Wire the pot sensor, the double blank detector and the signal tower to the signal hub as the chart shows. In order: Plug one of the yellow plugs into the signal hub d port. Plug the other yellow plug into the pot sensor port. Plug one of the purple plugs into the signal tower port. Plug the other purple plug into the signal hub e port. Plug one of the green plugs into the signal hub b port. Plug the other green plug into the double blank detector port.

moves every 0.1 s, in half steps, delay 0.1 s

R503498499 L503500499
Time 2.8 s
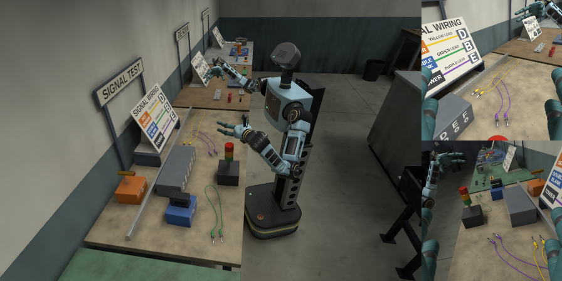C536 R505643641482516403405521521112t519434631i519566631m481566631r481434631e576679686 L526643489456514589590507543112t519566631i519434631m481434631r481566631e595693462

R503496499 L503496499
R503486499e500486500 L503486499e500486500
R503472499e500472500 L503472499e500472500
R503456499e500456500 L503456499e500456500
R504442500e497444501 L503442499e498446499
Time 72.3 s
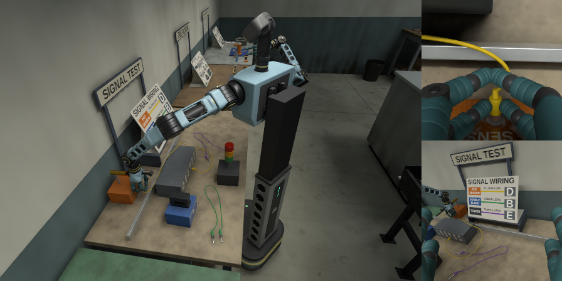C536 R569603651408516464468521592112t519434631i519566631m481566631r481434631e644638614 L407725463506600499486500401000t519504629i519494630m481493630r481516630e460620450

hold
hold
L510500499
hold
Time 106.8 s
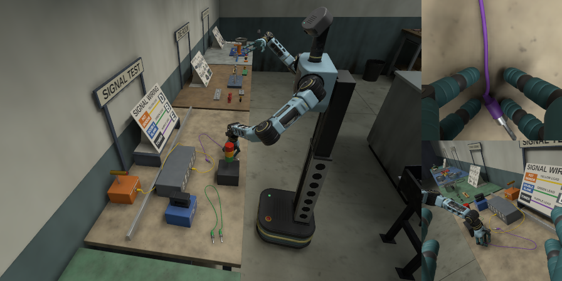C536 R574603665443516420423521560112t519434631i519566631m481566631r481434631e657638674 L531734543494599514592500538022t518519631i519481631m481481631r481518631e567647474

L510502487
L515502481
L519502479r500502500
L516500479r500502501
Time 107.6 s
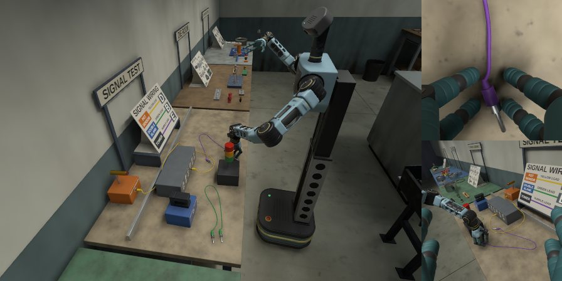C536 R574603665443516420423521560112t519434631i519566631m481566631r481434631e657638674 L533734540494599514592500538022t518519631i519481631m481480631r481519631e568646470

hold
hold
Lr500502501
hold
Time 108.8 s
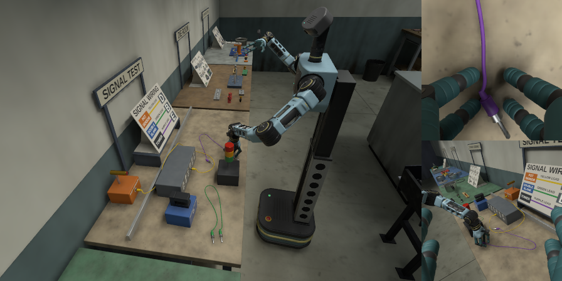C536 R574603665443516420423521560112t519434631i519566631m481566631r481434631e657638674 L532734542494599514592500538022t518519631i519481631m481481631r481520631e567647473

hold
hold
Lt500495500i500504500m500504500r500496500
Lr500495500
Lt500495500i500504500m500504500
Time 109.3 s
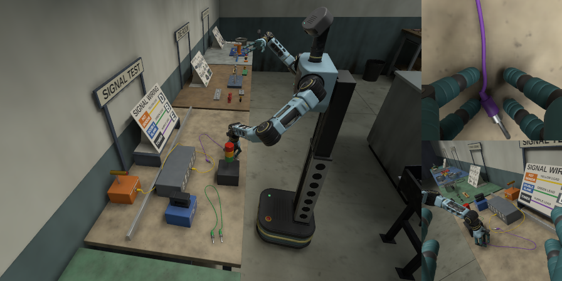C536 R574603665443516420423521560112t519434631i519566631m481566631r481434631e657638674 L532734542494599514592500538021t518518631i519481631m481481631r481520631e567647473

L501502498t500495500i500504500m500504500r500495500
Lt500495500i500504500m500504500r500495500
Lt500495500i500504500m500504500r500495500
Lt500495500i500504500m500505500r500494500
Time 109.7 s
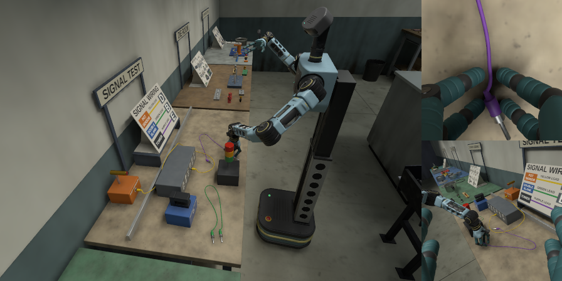C536 R574603665443516420423521560112t519434631i519566631m481566631r481434631e657638674 L532734543494599514592500538009t518511631i519486631m481486631r481516631e567647473

Lt500495500i500504500m500499500r500499499
Lt500496500i500504500m500499500
Li500504500
Li500505500r500499500
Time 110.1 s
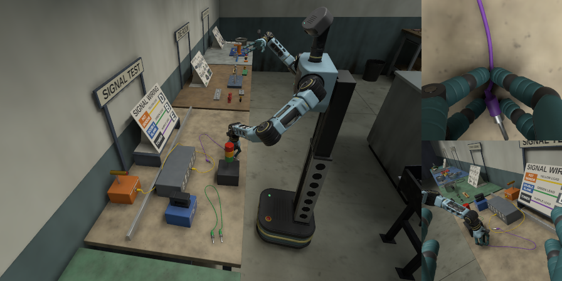C536 R574603665443516420423521560112t519434631i519566631m481566631r481434631e657638674 L532734543494599514592500538000t518505631i519490631m481487631r481516631e567647473

Li500501499m500501499
Lt500494497i500507496m500508497r500492497
Lt500490495i500514493m500515494r500485494
Lt500486492i500520489m500520490r500479490
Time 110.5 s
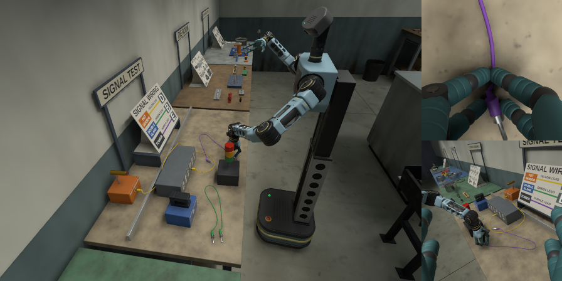C536 R574603665443516420423521560112t519434631i519566631m481566631r481434631e657638674 L532734543494599514592500538000t518504631i519492631m481488630r481515631e567647473

Lt500487493m500519491r500480491
hold
hold
L501492498
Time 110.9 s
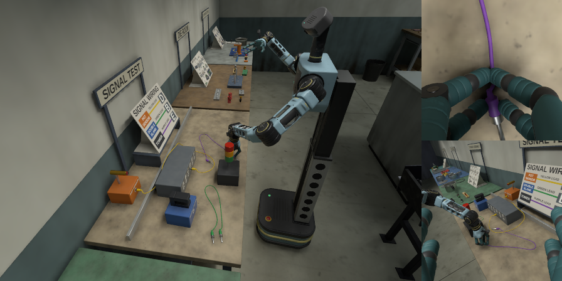C536 R574603665443516420423521560112t519434631i519566631m481566631r481434631e657638674 L532734543494599514592500538000t518503630i519493630m481489630r481514630e567647473

L501482498e494488494
L505468496500504500500
L508456493500508500500
L515452490500518500500
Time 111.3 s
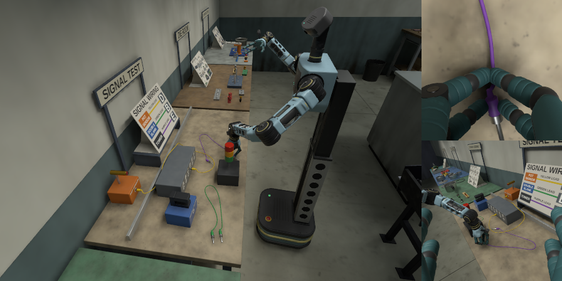C536 R574603665443516420423521560112t519434631i519566631m481566631r481434631e657638674 L532731542494599514593500537000t518503630i519493630m481489630r481514630e567646472

L523454483500528500500
L529462477498538499500
L535470471498544499500
L540478470498550499500
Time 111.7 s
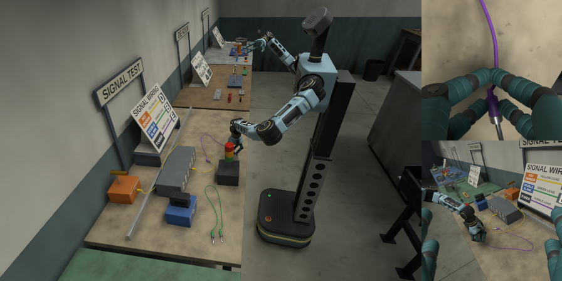C536 R574603665443516420423521560112t519434631i519566631m481566631r481434631e657638674 L536724540496599514597501523000t518503630i519493630m481489630r481514630e567642468

L541480468498552499500
L542482466501552498500
L542482466501552498500
L542484466501552498500
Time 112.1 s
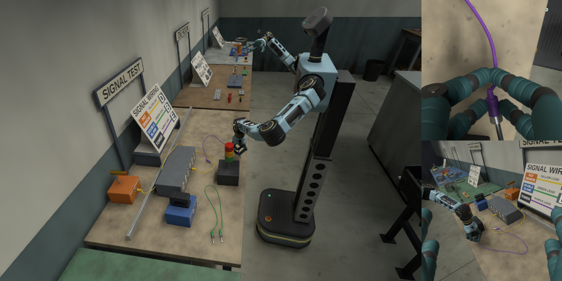C536 R574603665443516420423521560112t519434631i519566631m481566631r481434631e657638674 L542721535500599514600501495000t518503630i519493630m481489630r481514630e569639462

L543486465500554500500
L544492463498554499500e510478474
L544494463498552499500e510478474
L544496463498552499500e511480476
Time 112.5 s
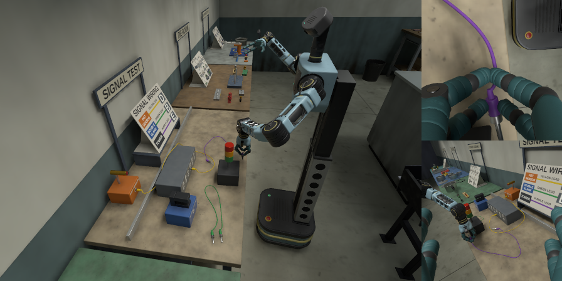C536 R574603665443516420423521560112t519434631i519566631m481566631r481434631e657638674 L549719530504599514594501466000t518503630i519493630m481490630r481514630e571635457

L544498463500552500500e514482476
L543500460500552500500
L543500460500552500500
L542500457499554497500
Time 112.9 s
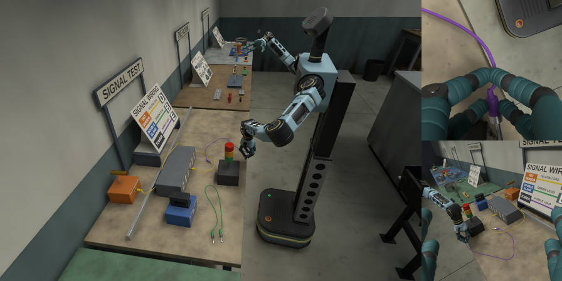C536 R574603665443516420423521560112t519434631i519566631m481566631r481434631e657638674 L556719524507599512581501441000t518503630i519493630m481490630r481514630e573632452

L538500457498554499500
L531500453498554499500
L526500450500552500500
L519500446500552500500
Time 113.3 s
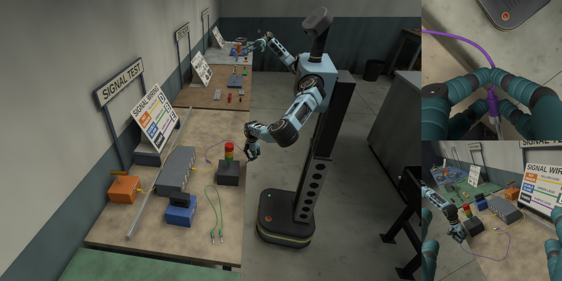C536 R574603665443516420423521560112t519434631i519566631m481566631r481434631e657638674 L561719517511599509560501420000t518503630i519493630m481490630r481514630e576630448

L515500444500552500500
L511500444498552499500
L509500443498552499500
L507500442500554500500
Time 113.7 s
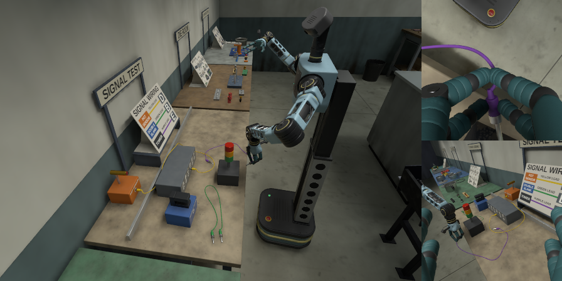C536 R574603664443516420423521560112t519434631i519566631m481566631r481434631e657638674 L564719509513599505535501406000t518503630i519493630m481490630r481514630e580626444

L507500442500554500500
L507500442500554500500
L507502442499552502500
L507502442499552502500
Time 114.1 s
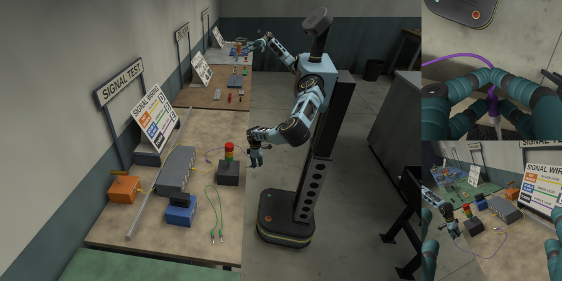C536 R574603664443516420423521560112t519434631i519566631m481566631r481434631e657638674 L565719500514599502506501400000t518503630i519493630m481490630r481514630e584623441

L505504443499552502500
L500508447500550500500
L495512456498546499500
L488518468498536499500
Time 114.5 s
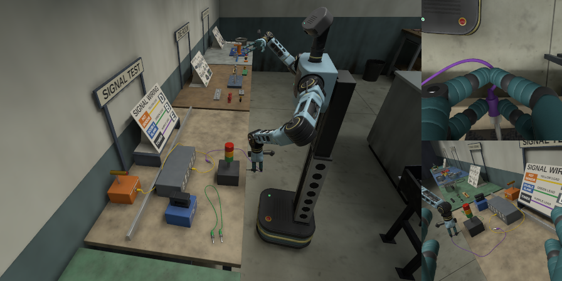C536 R574603664443516420423521560112t519434631i519566631m481566631r481434631e657638674 L565720491513599498478501402000t518503630i519493630m481490630r481514630e588620438

L481524480498526499500
L480524491500516500500
L482520499
L488514500
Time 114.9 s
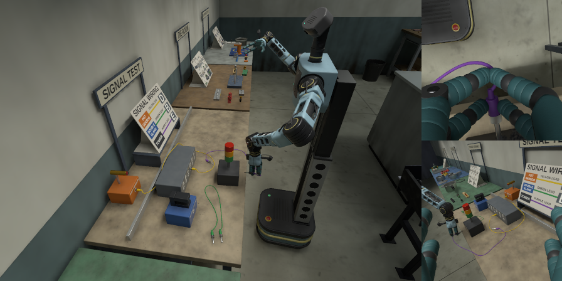C536 R574603664443516420423521560112t519434631i519566631m481566631r481434631e657638674 L562723488513599496464501407000t518503630i519493630m481490630r481514630e587621439

hold
hold
hold
hold
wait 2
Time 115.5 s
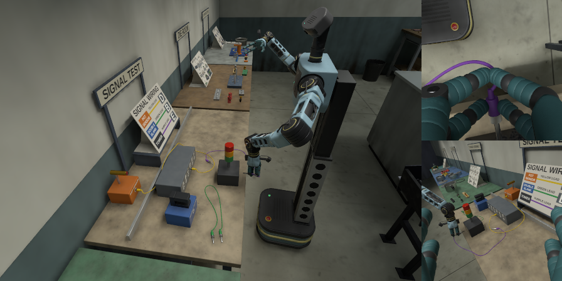C536 R574603664443516420423521560112t519434631i519566631m481566631r481434631e657638674 L561725488513599495463500407000t518503630i519493630m481490630r481514630e586623440

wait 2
L496498503500494500500
L490498506500488500500
L484498507500486500500
L480498507500488500500
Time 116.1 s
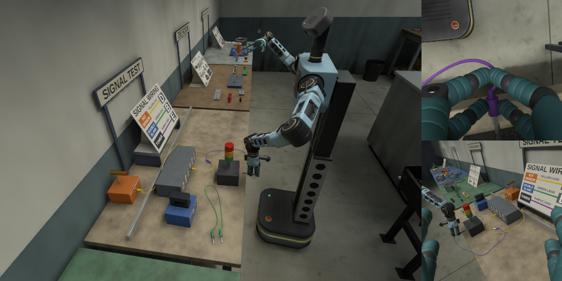C536 R574603664443516420423521560112t519434631i519566631m481566631r481434631e657638674 L560725489513599496467500406000t518503630i519493630m481490630r481514630e585623440

L479498504
L479498504e485502510
L481500501e486498508
L486500501
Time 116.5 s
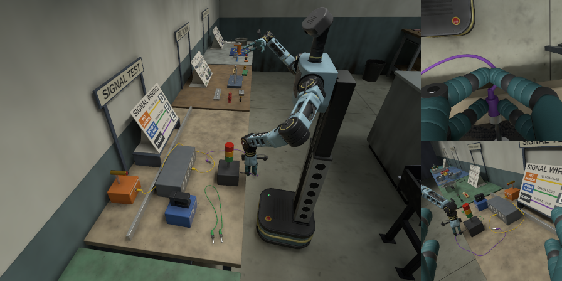C536 R574603664443516420423521560112t519434631i519566631m481566631r481434631e657638674 L556725490513599496471500404000t518503630i519493630m481490630r481514630e584624441

L491500500
hold
hold
hold
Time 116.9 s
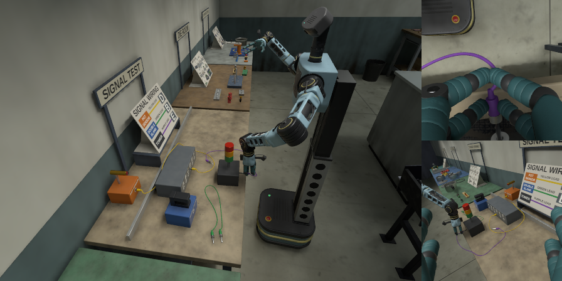C536 R574603664443516420423521560112t519434631i519566631m481566631r481434631e657638674 L554725490513599496471500404000t518503630i519493630m481490630r481514630e582623442

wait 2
L500498500
L493500501501500507500
L483500502502500513500
L478500502501500514500
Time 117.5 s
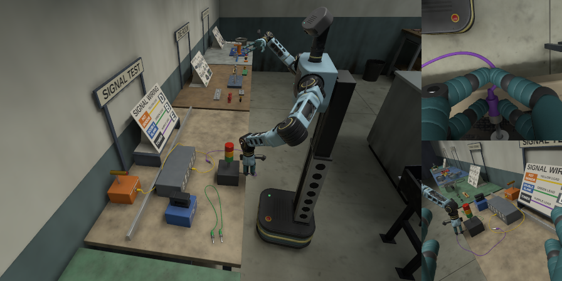C536 R574603664443516420423521560112t519434631i519566631m481566631r481434631e657638674 L554725490512599496471500404000t518503630i519493630m481490630r481514630e582623442

L481500501502500513500
L486500501
hold
hold
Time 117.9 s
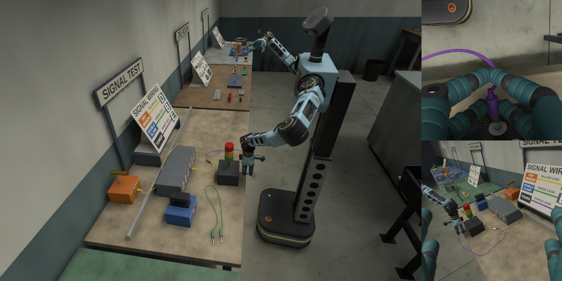C536 R574603664443516420423521560112t519434631i519566631m481566631r481434631e657638674 L551725490506600497471499404000t518503630i519493630m481490630r481513630e582623442

L496498500501500503500
hold
hold
hold
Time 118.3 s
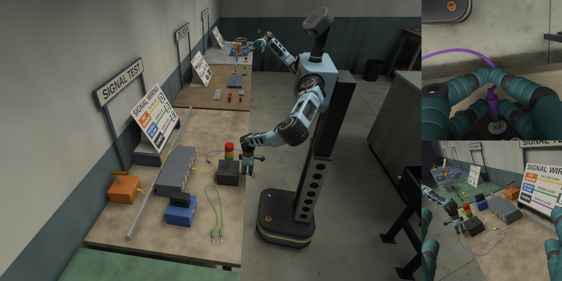C536 R574603664443516420423521560112t519434631i519566631m481566631r481434631e657638674 L551725490505600497471499404000t518503630i519493630m481490630r481513630e582623442

L501500498500500500500
hold
hold
hold
hold
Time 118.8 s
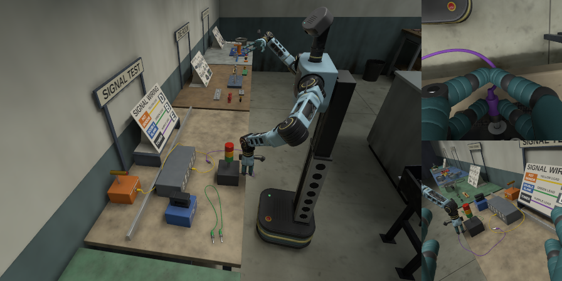C536 R574603664443516420423521560112t519434631i519566631m481566631r481434631e657638674 L551725490506600497471499404000t518503630i519493630m481490630r481513630e582623442

hold
hold
hold
hold
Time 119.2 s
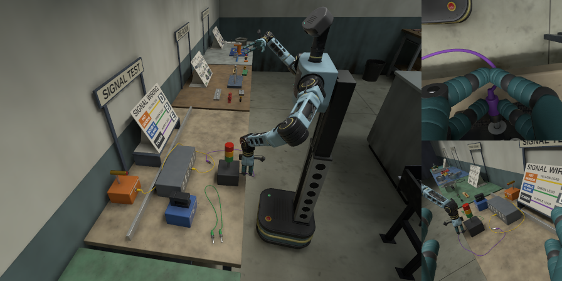C536 R574603664443516420423521560112t519434631i519566631m481566631r481434631e657638674 L551725490506600497471499404000t518503630i519493630m481490630r481513630e583623442

Lt500491495i500515492m500515493r500485494
Lt500502499i500503497m500504498r500494498
Lt500514500i500490500m500493500r500504500
Lt500517501i500486501m500489501r500507501
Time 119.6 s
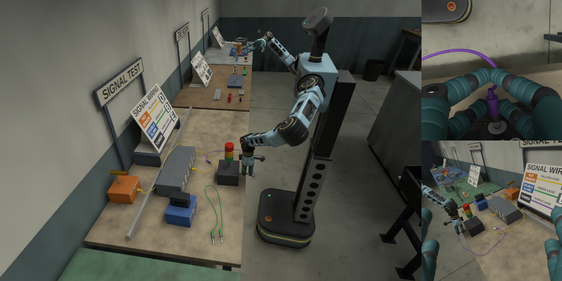C536 R574603664443516420423521560112t519434631i519566631m481566631r481434631e657638674 L551725490505600497471499404000t518505630i519492630m481489630r481514630e583623442

L503500499t500517501m500489501r500508501
Lt500507501m500493501r500505501
Lm500498500
Lt500499500
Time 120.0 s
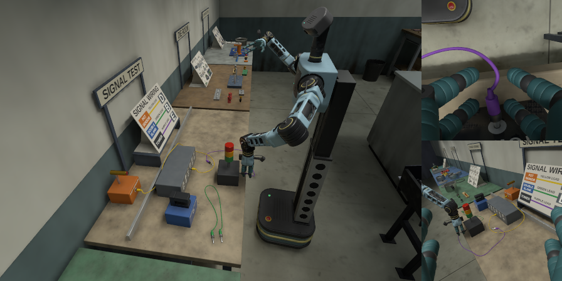C536 R574603664443516420423521560112t519434631i519566631m481566631r481434631e657638674 L551725490505600497471499404026t518522631i519480631m481479631r481521631e583623442

hold
hold
hold
hold
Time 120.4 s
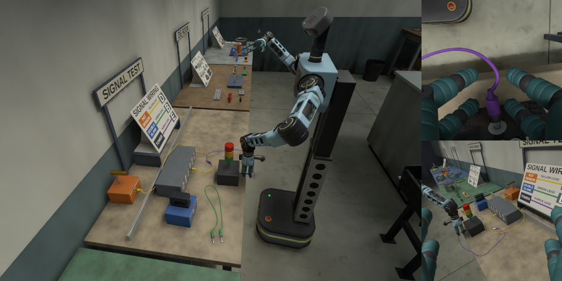C536 R574603664443516420423521560112t519434631i519566631m481566631r481434631e657638674 L551725490505600497471499404026t518521631i519479631m481479631r481521631e583623442

L500500500500494500500
L502500501502484501500
L502500501502474501500
L504500500502468501500
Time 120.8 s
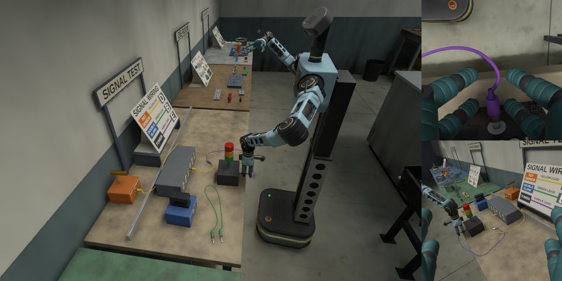C536 R574603664443516420423521560112t519434631i519566631m481566631r481434631e657638674 L551725490505600498475499403026t518521631i519479631m481479631r481521631e583623442

L504500500502472501500
hold
hold
hold
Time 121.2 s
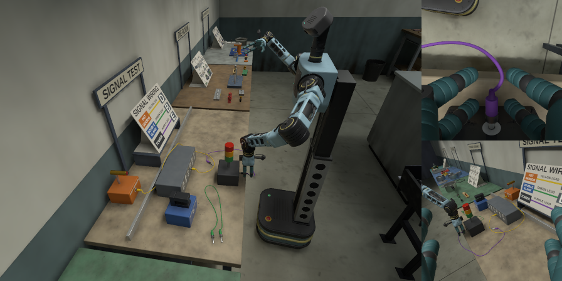C536 R574603664443516420423521560112t519434631i519566631m481566631r481434631e657638674 L551725491505600499489500401026t518521631i519479631m481479631r481521631e583623442

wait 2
Lt500499500i500501500r500499500
L503500499t500495500i500505500m500504500r500495500
hold
Lt500495500i500505500m500504500r500495500
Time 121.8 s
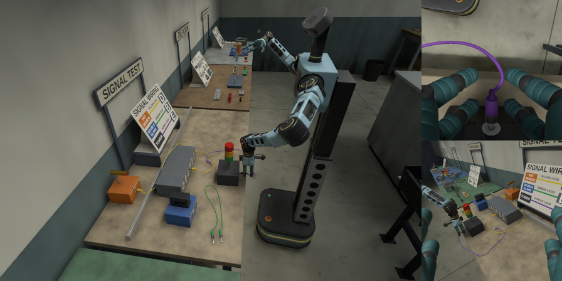C536 R574603664443516420423521560112t519434631i519566631m481566631r481434631e657638674 L551725491505600499489500401023t518520631i519480631m481480631r481520631e583623441

L503500499t500495500i500505500m500504500r500495500
Lt500495500i500505500m500504500r500495500
L503500499t500495500i500505500m500504500r500495500
Lt500495500i500505500m500504500r500495500
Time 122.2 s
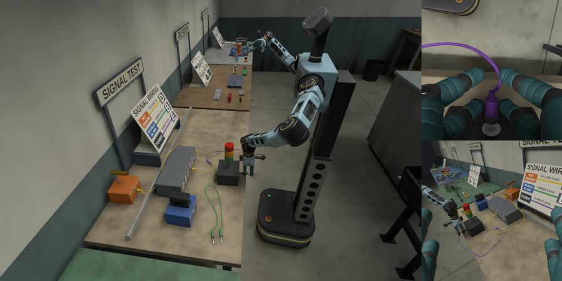C536 R574603664443516420423521560112t519434631i519566631m481566631r481434631e657638674 L551725491505600499489500401011t518514631i519486631m481485631r481514631e583623441

L503500499t500495500i500505500m500499500r500500499
Lt500494499i500505500m500499500r500500499
Lt500494499i500505500
Lt500494500i500505500
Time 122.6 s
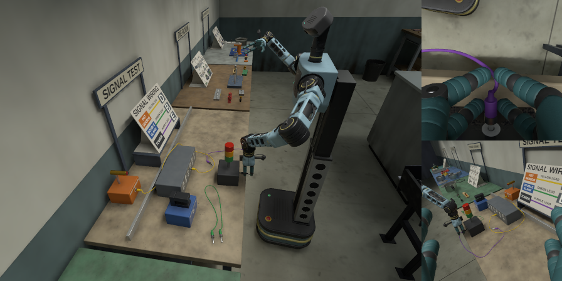C536 R574603664443516420423521560112t519434631i519566631m481566631r481434631e657638674 L552725491505600499489500401000t518509631i519492631m481485631r481513631e583623441

Li500505500
Lt500493499i500507499
Lt500494497i500508496m500506498r500494498
Lt500488494i500516492m500515495r500486495
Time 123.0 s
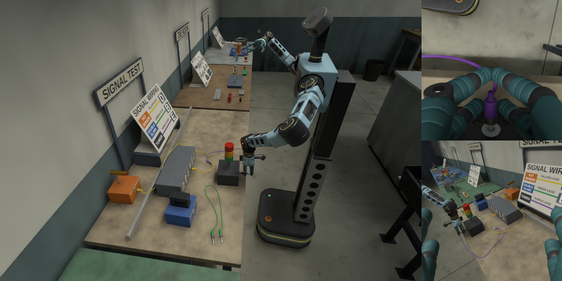C536 R574603664443516420423521560112t519434631i519566631m481566631r481434631e657638674 L552725491505600499489500401000t518506633i519494633m481485631r481513631e583623441

Lt500484491i500523487m500522491r500479491
Lt500483491i500524486m500521490r500479490
Lm500521490
Lt500482490i500527483m500524488r500476487
L496500500501500503500t500480489i500529481m500527486r500473485
L488500500502500505500t500480488i500530480m500527485
L483500502501500507500r500472484
L476500502501500510500m500527485
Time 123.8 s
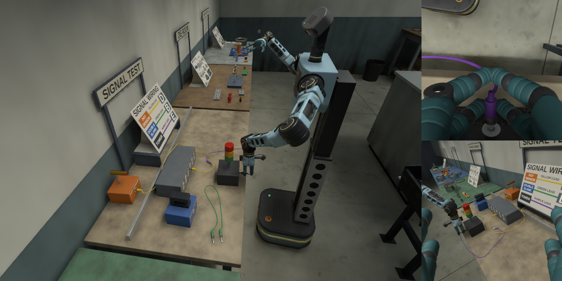C536 R574603664443516420423521560112t519434631i519566631m481566631r481434631e657638674 L551725491504600500489500401000t519504632i519495632m481487631r481511631e583623441

L473500503
L471500502501500510500
L476502502
L480500503
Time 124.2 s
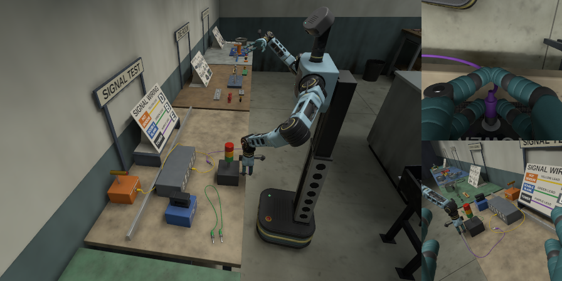C536 R575602664443516420423521560112t519434631i519566631m481566631r481434631e657638674 L549725491501600500489500401000t519504631i519495632m481487631r481511631e583624442

hold
L488500500
L495500502
L500500500
